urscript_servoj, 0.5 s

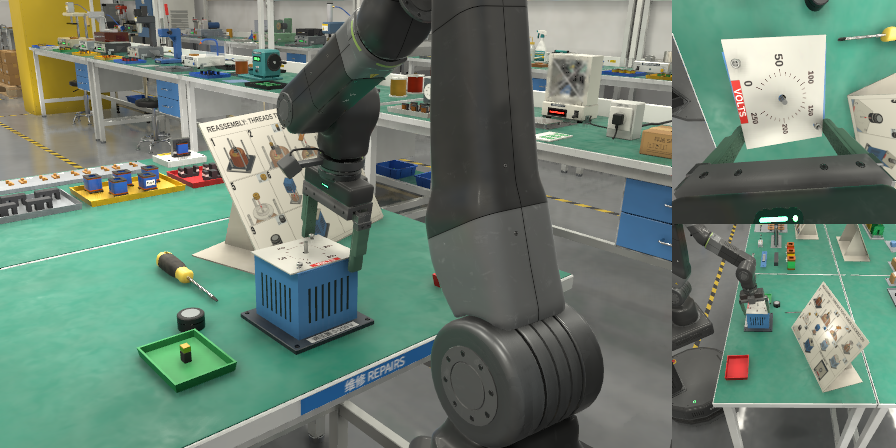R joints 43 22 99 1 49 -97, 335 -343 116, 13 -10 -99, 79 -59 17, 109. Torso joints 347. Base. Camera 86 553 469, 25 -91 -32, -96 -26 1
servoj([0.7516, 0.3822, 1.7276, 0.0168, 0.8639, -1.6952])
rq_move(3)
set_torso([0.347])
set_base([0.000, 0.000, 0.0000])

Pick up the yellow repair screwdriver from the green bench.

servoj([0.7256, 0.3670, 1.7321, -0.0470, 0.8767, -1.6367])
rq_move(19)
